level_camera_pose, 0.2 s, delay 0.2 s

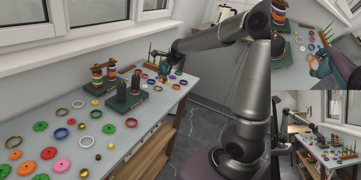R 178 425 822, 1 100 1, -12 -1 99, 51, tips 15 14 124, 21 79 125, 4 80 126, -12 74 122, -27 76 109. Base. Camera 536, 4 53 85, 100 -8 0
R545606455501600501488499599051t500500500i500500500m500500500r500500500l500500500 B500500500

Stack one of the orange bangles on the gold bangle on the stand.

R524589450500600500477500597036t500503499i500498500m500498500
